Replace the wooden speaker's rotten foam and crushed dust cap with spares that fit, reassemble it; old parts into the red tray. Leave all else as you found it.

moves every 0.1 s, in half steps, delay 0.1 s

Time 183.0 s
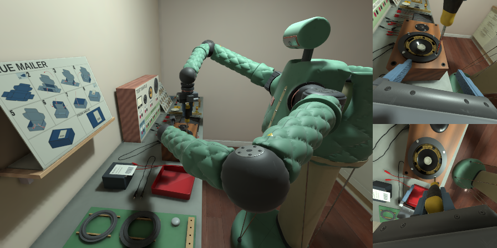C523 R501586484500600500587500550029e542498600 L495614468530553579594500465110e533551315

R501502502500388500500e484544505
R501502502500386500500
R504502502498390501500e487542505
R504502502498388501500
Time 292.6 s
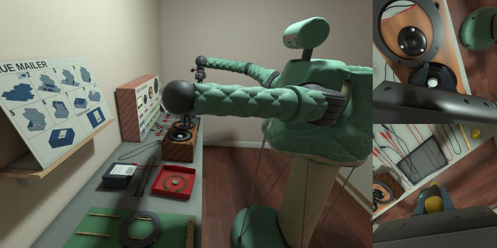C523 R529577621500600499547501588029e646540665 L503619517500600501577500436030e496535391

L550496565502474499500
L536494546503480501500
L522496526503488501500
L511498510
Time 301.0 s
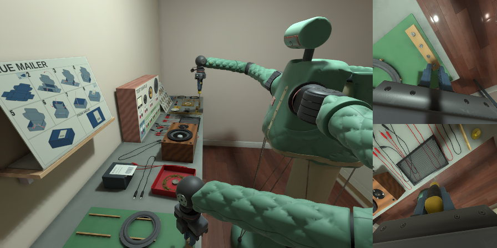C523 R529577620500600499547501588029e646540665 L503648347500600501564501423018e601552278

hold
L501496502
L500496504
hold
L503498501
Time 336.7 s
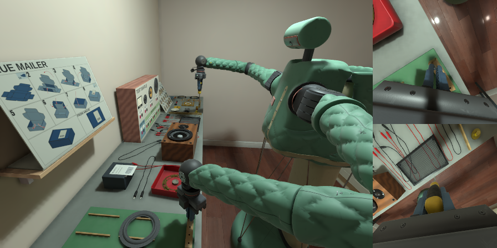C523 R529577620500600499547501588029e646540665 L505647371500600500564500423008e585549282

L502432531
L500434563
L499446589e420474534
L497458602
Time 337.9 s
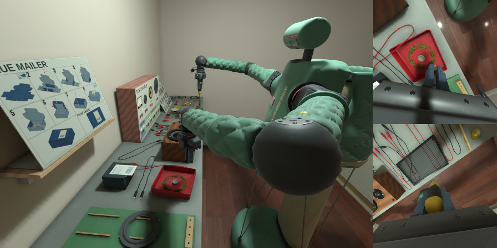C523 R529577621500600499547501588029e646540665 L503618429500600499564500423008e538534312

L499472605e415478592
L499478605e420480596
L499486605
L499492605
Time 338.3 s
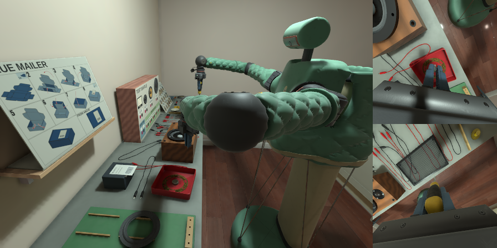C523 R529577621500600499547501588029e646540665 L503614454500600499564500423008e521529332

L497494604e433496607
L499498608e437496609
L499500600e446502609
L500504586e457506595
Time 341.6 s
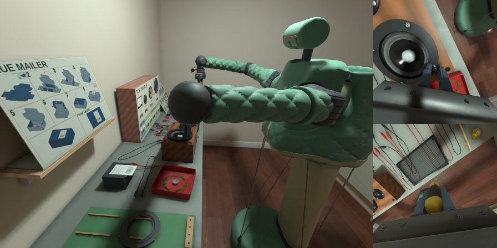C523 R529577621500600499547501588029e646540665 L502621484500600500564500423018e504531362

hold
hold
L502498496
hold
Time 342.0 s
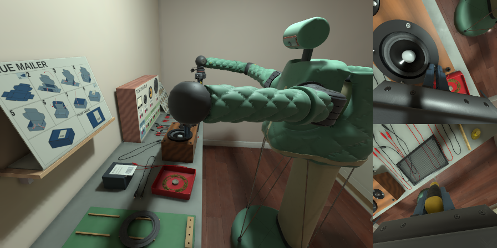C523 R529577621500600499547501588029e646540665 L502621484500600500564500423007e504531363

hold
hold
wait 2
L502496496
hold
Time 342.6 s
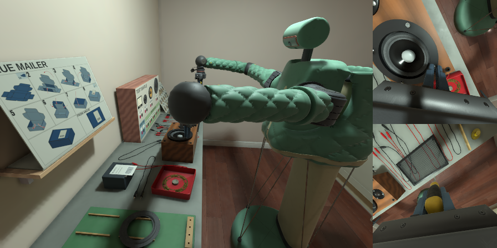C523 R529577621500600499547501588029e646540665 L502621484500600500564500423007e504531362

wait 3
L502498499
L503498501
L503498501
hold
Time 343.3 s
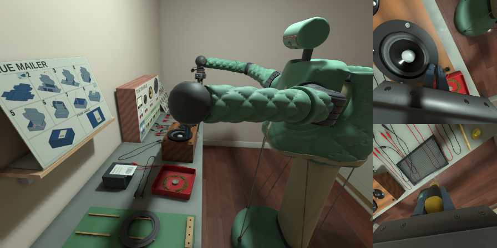C523 R529577621500600499547501588029e646540665 L502621484500600500564500423007e504531363

L502500499
hold
L502502499
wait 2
L501498497
L502494496
L502486496
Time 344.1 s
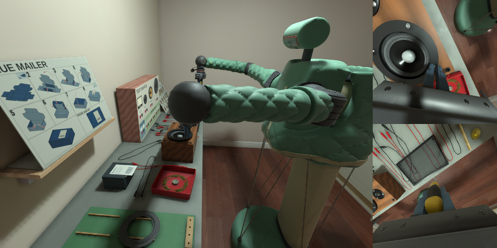C523 R529577621500600499547501588029e646540665 L502621485500600500564500423007e504531363

L502482496
L502482496
L502484496
hold
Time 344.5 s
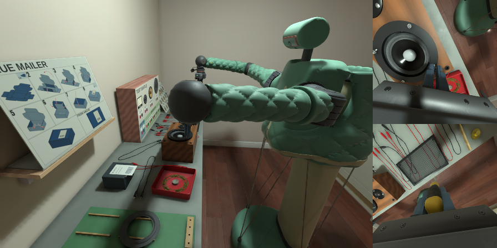C523 R529577621500600499547501588029e646540665 L502618484500600500564500423007e504530362

hold
hold
L501498497498500501500
L502496499494500501500
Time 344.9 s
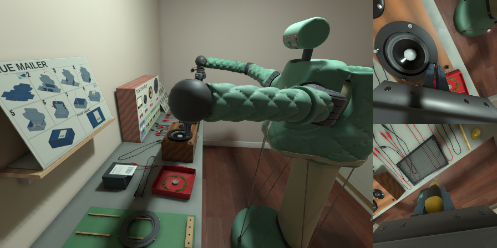C523 R529577621500600499547501588029e646540665 L502617484500600500564500423007e505530362

L502496499490500499500
L503498501488500500500
L502500499489500502500
L503498498491500501500
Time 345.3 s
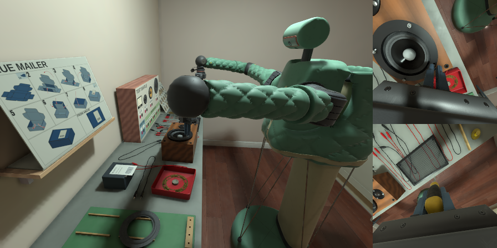C523 R529577621500600499547501588029e646540665 L502617485499600491564494423007e503527368

hold
hold
hold
hold
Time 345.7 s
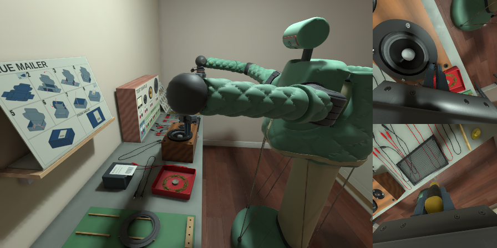C523 R529577620500600499547501588029e646540665 L502617484500599489564492424007e503527369

L502498499
L500502500
L500504500
L502506499
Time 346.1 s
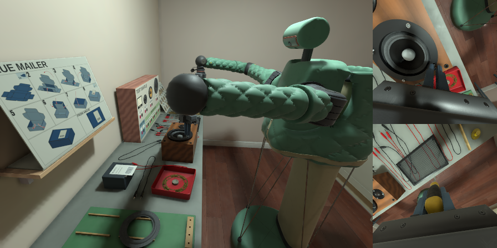C523 R529577621500600499547501588029e646540665 L502618485500599489564492424007e502527369

L503506498
L502506496
L502506496
hold
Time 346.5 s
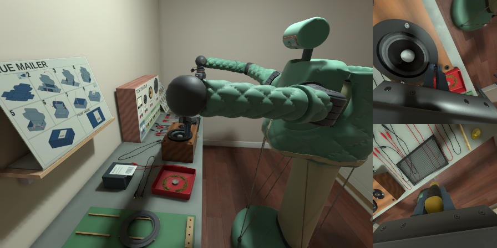C523 R529577621500600499547501588029e646540665 L502620485500599489564492424007e502529369

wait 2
L502498499
hold
L501500497
L501502497
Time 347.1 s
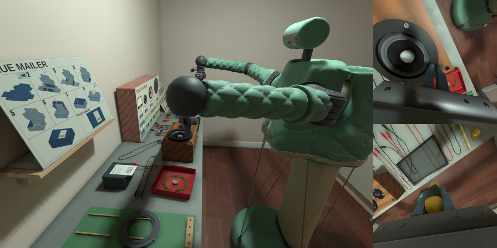C523 R529577621500600499547501588029e646540665 L502620485500599489564492424007e502529369

L501502497e496502509
L501502497
L503502498
hold
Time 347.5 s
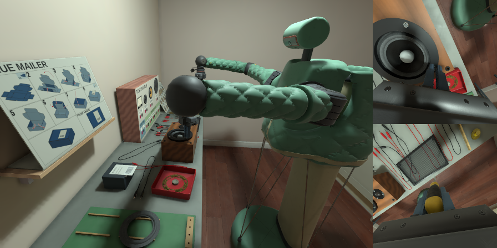C523 R529577621500600499547501588029e646540665 L502621485500599489564492424007e502529370

hold
hold
L501496497500500500510
hold
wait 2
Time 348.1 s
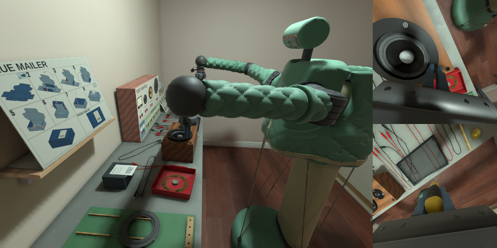C523 R529577621500600499547501588029e646540666 L502621485500599489564492424016e502529370

hold
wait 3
L503488498
L501478502
L489472513502500499500
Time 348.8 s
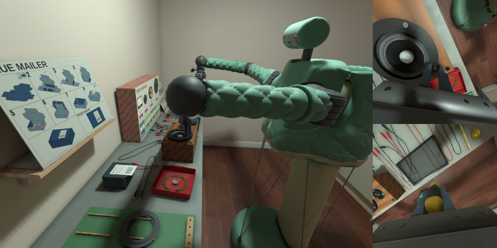C523 R529577621500600499547501588029e646540666 L502620485500599489564492424017e502528370

L476474530504500500500
L461486551505500501500
L449496567507500500500
L444502575509500499500e480522565
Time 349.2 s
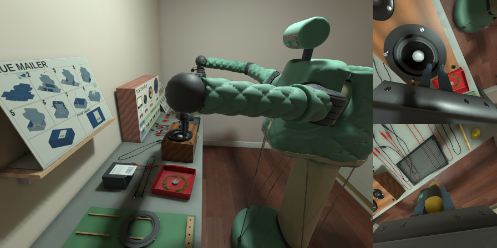C523 R529577621500600499547501588029e646540666 L495616494500600492564494423017e500529377

L445500572509500499500e483518566
L452500564508500502500
L461500551508500502500
L474498534
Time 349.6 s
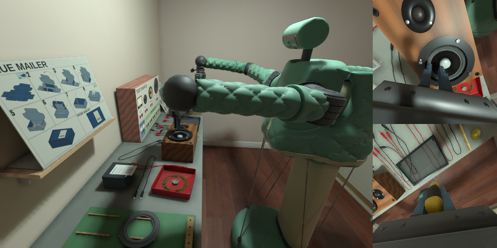C523 R529577621500600499547501588029e646540665 L483617509500600498564498423017e497532388

L486496520
L492496510503500501500
hold
hold
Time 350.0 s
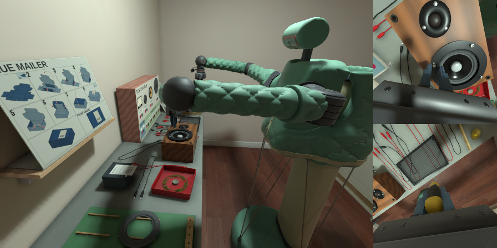C523 R529577621500600499547501588029e646540665 L480617514500600500564500423017e497532391

hold
L502498496503500501500
L502500496506500499500
L502500496509500499500
L501500497511500498500
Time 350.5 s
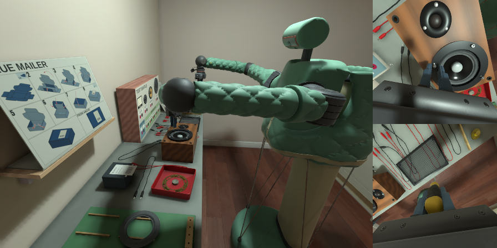C523 R529577621500600499547501588029e646540665 L480618513501600503564502423017e497534388

L501502497512500497500
L501502497512500497500
L501500497511500498500
L502500496511500498500
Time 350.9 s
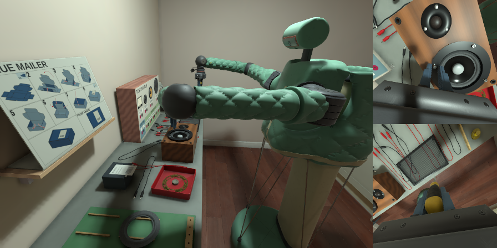C523 R529577621500600499547501588029e646540665 L480618513502599511564507424017e497537384

L502500496512500497500
L501502497511500498500
L502506499506500499500
L503510501
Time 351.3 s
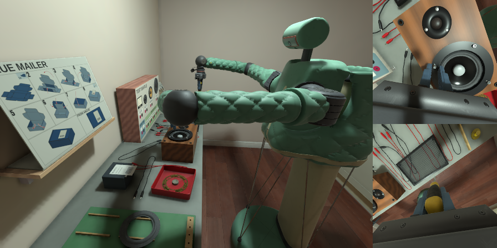C523 R529577621500600499547501588029e646540665 L479619513504598519564512424017e498540380

L503506501502500499500
hold
hold
L502496496501500502483
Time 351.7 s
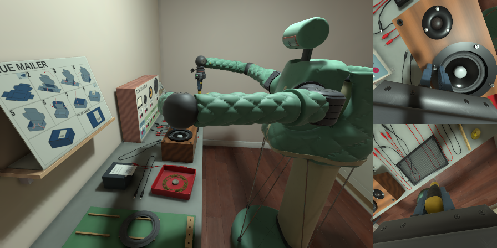C523 R529577621500600499547501588029e646540665 L479621514504598520564513425017e498542379

hold
hold
hold
hold
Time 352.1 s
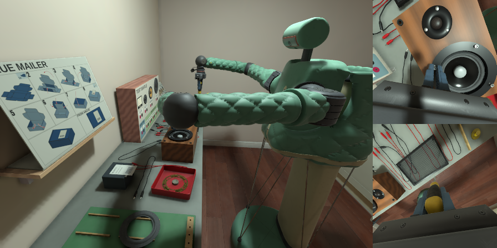C523 R529577621500600499547501588029e646540665 L480621513504598520564513425007e498542379

hold
L501492497
L501486497
L502482496497500499500
L502484496494500501500
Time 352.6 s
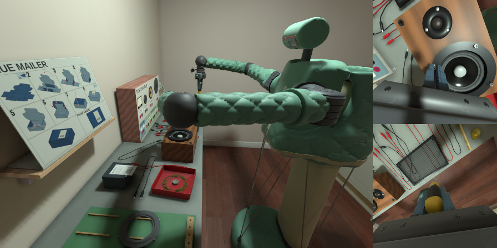C523 R529577621500600499547501588029e646540665 L479620513504598520564513425007e498542379

L502490499490500503500e494486529
L503494501488500503500e493484539
L503494501488500503500
L502498499488500503500
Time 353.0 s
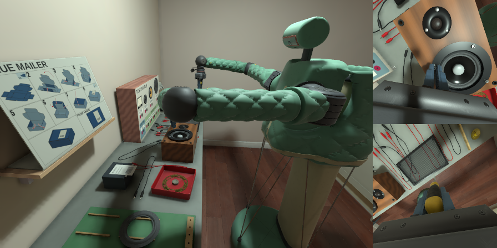C523 R529577621500600499547501588029e646540665 L480618513502599512564508424007e497537384

L500494500488500503500
L502494499488500503500
L503496501488500503500
L503496501490500503500
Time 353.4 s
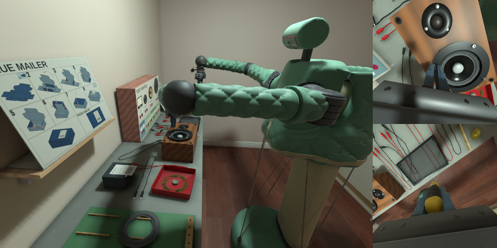C523 R529577621500600499547501588029e646540665 L479617514501600504564503423007e497534389

hold
L502496496500500500500
L502498496
hold
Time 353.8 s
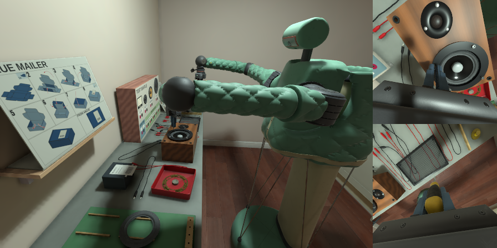C523 R529577621500600499547501588029e646540665 L480617514500600500564500423007e496533391

hold
L502498499497500499500
L502498499494500497500
L502500499492500498500
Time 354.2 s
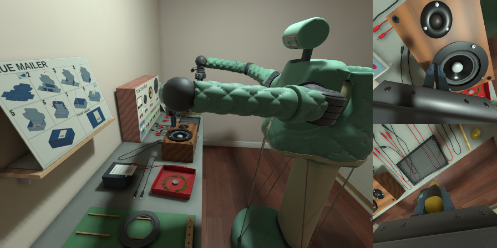C523 R529577621500600499547501588029e646540665 L480617514500600499564499423007e496533392

L501500497492500498500
hold
hold
L502500496
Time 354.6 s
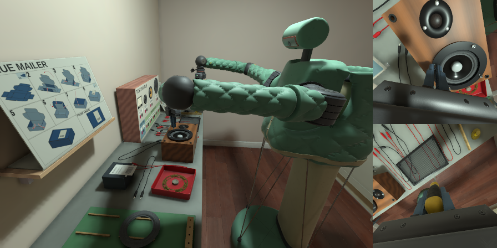C523 R529577621500600499547501588029e646540665 L479618514502600494564494423007e496532395

L502504496
L503508498
L502508499
hold
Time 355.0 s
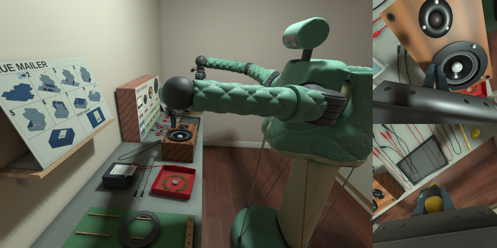C523 R529577621500600499547501588029e646540665 L480619514502600494564494423007e496533395

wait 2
L502498496
hold
L502500496
L503502498
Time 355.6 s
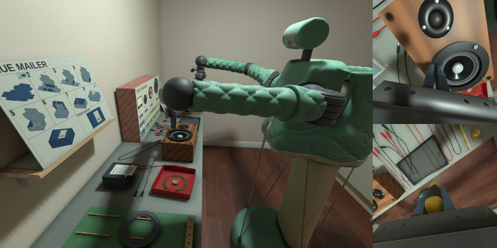C523 R529577621500600499547501588029e646540665 L480620514502600494564494423007e496533395

L503502498
L502502499
hold
hold
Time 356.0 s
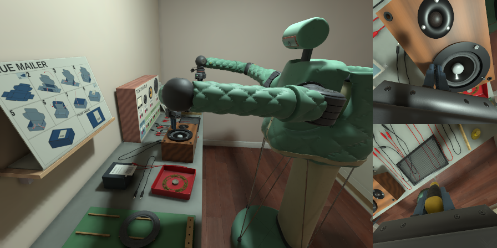C523 R529577621500600499547501588029e646540665 L480621514502600494564494423007e496534395

hold
L502498496500500500511
hold
hold
hold
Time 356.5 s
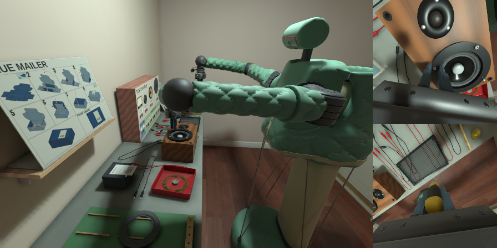C523 R529577621500600499547501588029e646540665 L480621514502600494564494423018e496534395

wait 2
R501496486500496500500 L502484499
R496496470500490500500 L502472496502500499540
R491496445500484500500 L505466485507496496540
R487496424500476500500 L510466473514492492540e505504457
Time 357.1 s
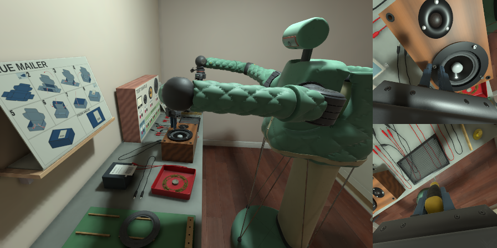C523 R528577616500600499542501591029e642538665 L480618514503600495564494424018e496533392

R483494408500470500500 L516478460521490488540
R481494397500468500500 L518492452526486485540
R479496394500466500500e417464486 L519502449527484482540
R481496397500466500500e417460482 L517500450527486482529
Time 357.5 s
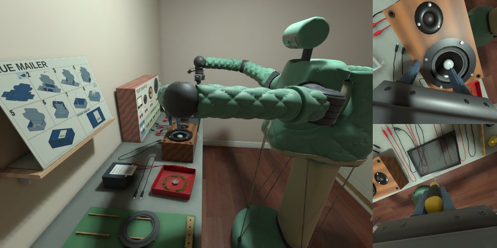C523 R524577599500600499523501597029e632533664 L483615506511599509570499428081e499536378

R480496400498466501500e415462478 L521498453527486482500
R481496397498466501500e408466473 L520498451528484484500
R482496399500466500500e406468470 L520498451528484484500
R482496399500466500500e404468464 L519498449527486482500
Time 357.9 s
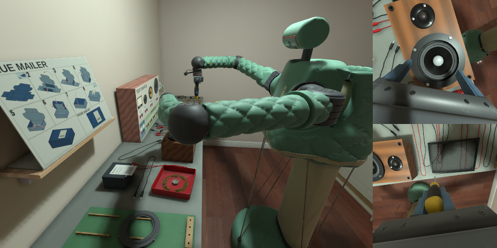C523 R519577576500600499497501600029e615525660 L486615496521593531578503437110e505546357

R482496395500466500500e401466459 L518496448527484482500
R480496396500466500500e401470454 L517498450528484484500
R480496396498466501500e399474448 L517496450528484484500
R480498400498466501500e402482444 L517496450527486482500
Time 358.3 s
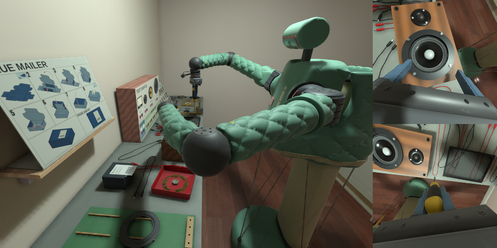C523 R515577554501600500471500596029e595517651 L490615485527581552585505448110e516556337

R481498397500466500500e399482439 L517496450527486482500
R481496397500466500500e400484434 L517496450528486484500
R479496398498466501500e406488432 L515496454526486485500
R482498399498466501500e409492428 L511494459522488487500
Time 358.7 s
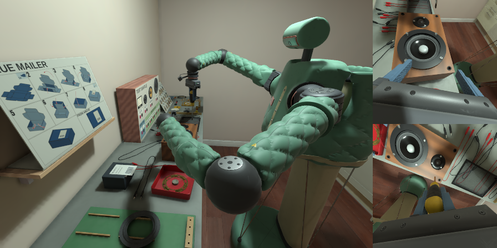C523 R510577532501600500448500585029e575512639 L493615474530565570591503458110e529565322

R484504410500470500500e417496431 L509494472515492491500
R487512427500476500500e432500440 L507496484510496494500
R493520460498486501500
R499522487498494501500 L504498502
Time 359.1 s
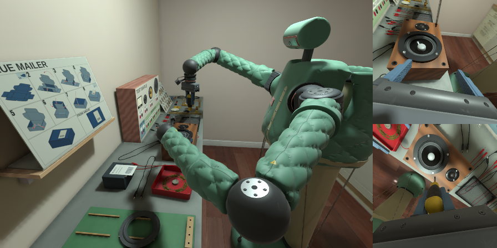C523 R506579512501600500430501571029e559510625 L494614467530553579593500465110e537570313

R504512502
hold
R503496501
hold
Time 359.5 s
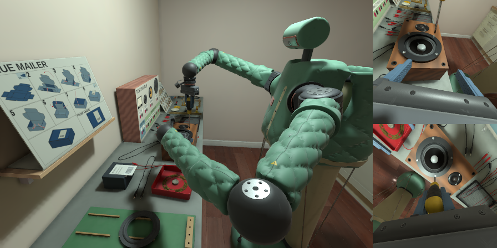C523 R505582510501600500428501569029e557511624 L495614467530553579593500465110e538570313

hold
hold
R503498505 L503496505
R502500508 L504496507
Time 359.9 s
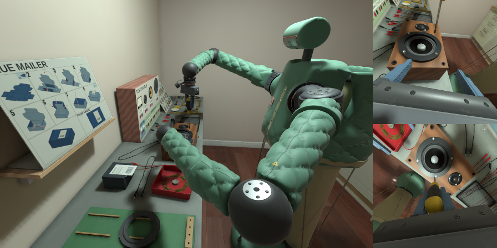C523 R505582509501600500428501569029e557511624 L494614467530553580594500465110e538570313

R502498508
L502498503
hold
hold
